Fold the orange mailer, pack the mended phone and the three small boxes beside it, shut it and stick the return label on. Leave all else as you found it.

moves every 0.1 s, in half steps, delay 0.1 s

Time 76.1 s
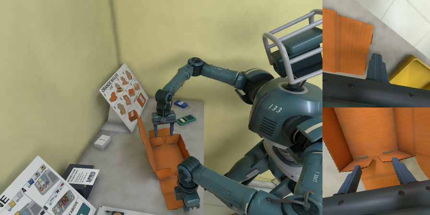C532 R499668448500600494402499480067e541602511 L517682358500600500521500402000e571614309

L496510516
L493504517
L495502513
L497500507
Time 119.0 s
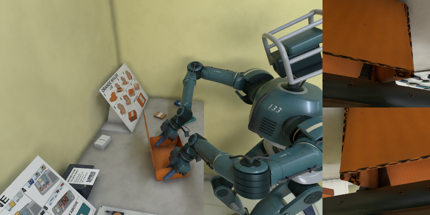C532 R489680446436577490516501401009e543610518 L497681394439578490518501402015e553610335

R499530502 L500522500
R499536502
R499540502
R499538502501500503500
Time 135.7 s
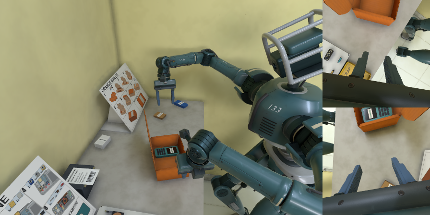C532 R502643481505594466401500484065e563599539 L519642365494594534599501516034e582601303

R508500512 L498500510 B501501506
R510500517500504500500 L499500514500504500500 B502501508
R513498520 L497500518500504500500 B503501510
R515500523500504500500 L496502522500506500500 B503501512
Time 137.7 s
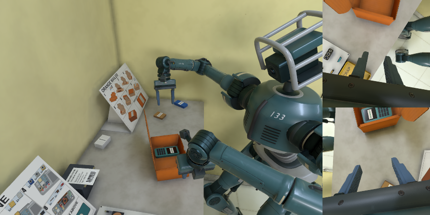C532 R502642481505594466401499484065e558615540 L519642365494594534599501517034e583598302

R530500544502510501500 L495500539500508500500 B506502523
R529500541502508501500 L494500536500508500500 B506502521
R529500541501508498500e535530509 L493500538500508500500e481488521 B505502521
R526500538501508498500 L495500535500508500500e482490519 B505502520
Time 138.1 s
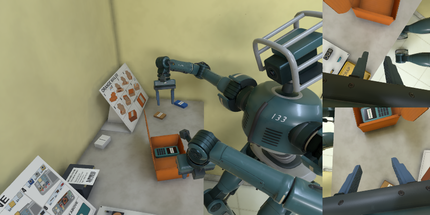C532 R502643481505594466401499484065e557620538 L520642365494594533599501516034e583598303

R525500536500506500500 L494498532500508500500 B505502518
R522502532500506500500 L495500528500506500500 B505502516
R519500529500506500500 L496500526500506500500 B504501515
R518500526500506500500 L497500525501506503500 B503501514
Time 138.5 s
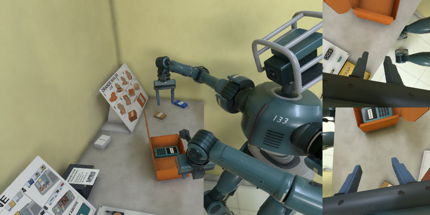C532 R502643480505594466401500483065e556626535 L519642365494594533599500517034e583596303

R516500524500504500500 L496500520502504501500 B503501512
R513500520501504498500 L498500516500504500500 B503501510
R509500514 L497500514 B502501508
R506500511500502500500 L497500512500502500500 B501501506
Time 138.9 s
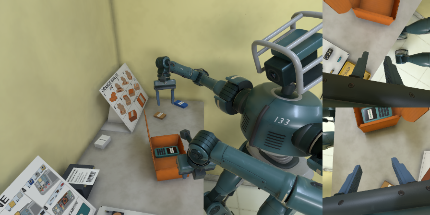C532 R501642480506594467401500483065e555629532 L520642364494594534599501517034e584596303

R506500507 B501500504
R503500503
L499500502
R499500502
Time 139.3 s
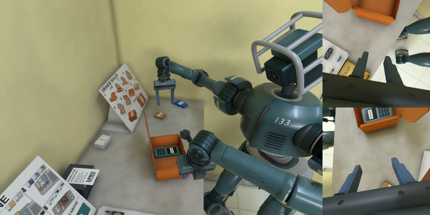C532 R502643480505594466401500483065e555629532 L520642364493594534599501517034e584596303

hold
R500500500
hold
hold
R508506523504508500540
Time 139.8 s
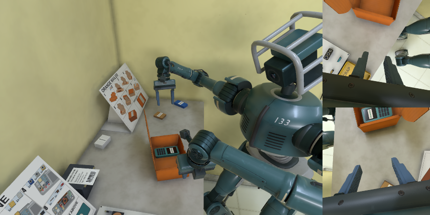C532 R502643480506594466401500483065e555629532 L520642365493594534599501517034e584596303

R520514549511518500540e543502511
R533522575518528498540e573492518
R541528593522536498500e592482517
R544530606524540499500e603470513
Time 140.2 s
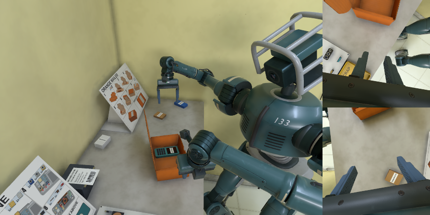C532 R506646492502597475400501498092e563629534 L520642365493594534599501517034e584596303

R545530608525540497500e605452507
R547532609526540495500e597440500
R545530608524540494500e584432494
R545530610523540492500e566446490
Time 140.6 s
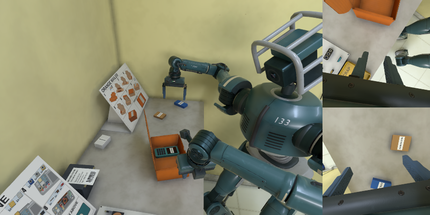C532 R516653515499600492404501528110e585620535 L520642365493594534599501517034e584596303

R545532610523540490500e545466490
R546532606523540490500e532484491
R543528599521538489500e522486494
R534522578516530491500e512492496
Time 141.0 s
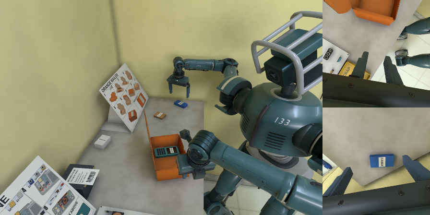C532 R525660538506600507417501555110e596612533 L520642365493594534599501517034e584596303

R524516554511520494500
R511510528506510496500
R503504510503504499500
hold
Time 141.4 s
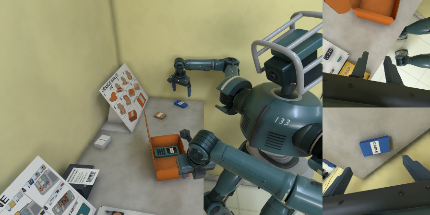C532 R529663548512598513425500566110e598611533 L520642365493594534599501517034e584596303

hold
R497528497
R497560497
R496578499500502500500e495520502
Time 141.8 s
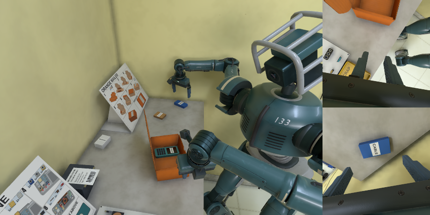C532 R529669547512598513425500566110e598612533 L520642365493594534599501517034e584596303

R498580499e492526503
R498566499
R500546500
R500524500
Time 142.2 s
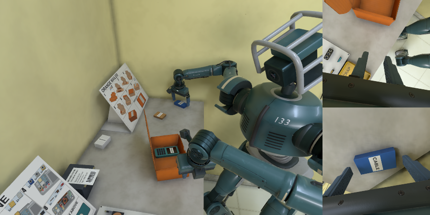C532 R528682547512598513426500567110e596615533 L520642365493594534599501517034e584596303

hold
hold
hold
hold
R501500498500500500469
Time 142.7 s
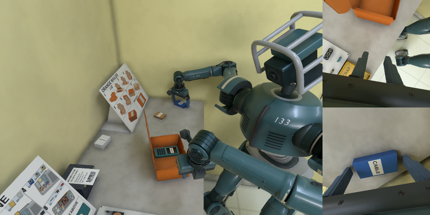C532 R528684547512598513426500567110e596616533 L520642365493594534599501517034e584596303

hold
hold
hold
hold
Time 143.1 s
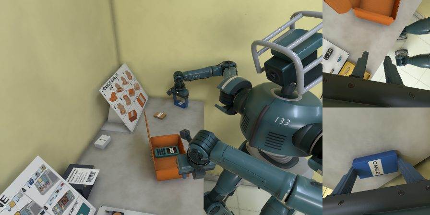C532 R528684547512598513426500567084e596616533 L520642365493594534599501517034e584596303

hold
R500500500500500500492
hold
hold
hold
hold
R500500500500500500504
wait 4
R500470500
R500438500e505486498
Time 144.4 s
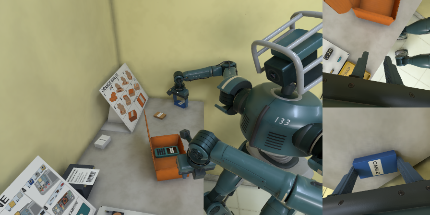C532 R528682547511598513426500567083e596615533 L520642365493594534599501517034e584596303

R498412493500496500500e507482498 Le500502500
R495404481500488500500e501476498
R485420451501468498500e496480500
R477448422501450498500e490490503
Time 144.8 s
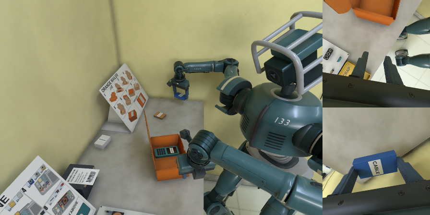C532 R528665544510598514421499561083e597612533 L520642365493594534599501517034e584596303

R471476405498438499500e483494504
R471494400498436499500e472502506
R471500400498436499500e465504508
R471502400498436499500e456506508
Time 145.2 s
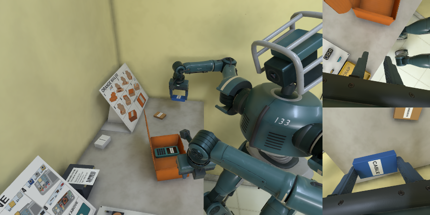C532 R522660524503598518402500521083e594610534 L520642365493594534599501517034e584596303

R471502400498436499500
R471500400500436500500
R471500398500436500500
R471502400498436499500e420508501
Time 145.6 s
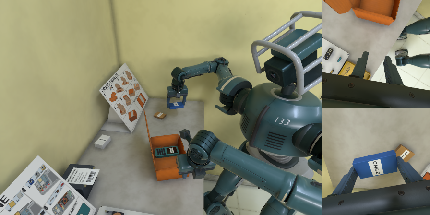C532 R516660503495598517404500474083e583611535 L520642365493594534599501517034e584596303

R471502400498436499500e415512499
R471500400500436500500e405508490
R471500400500436500500e403504485
R473502399498436499500e402506476
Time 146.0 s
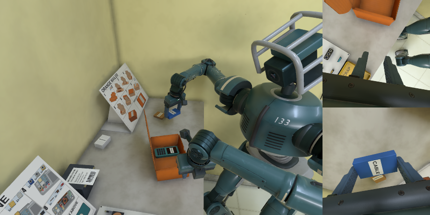C532 R510660481488598513427500432083e564612535 L520642365493594534599501517034e584596303

R472500397498436499500e397510468
R472500392500438500500
R473502384500442500500
R477504373498444499500
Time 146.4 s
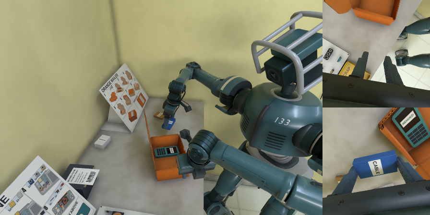C532 R504661456483598506471501404083e535615524 L520642365493594534599501517034e584596303

R484506367498452499500
R486506366497460501500
R488506368497464501500
R491506376500468500500e425508391
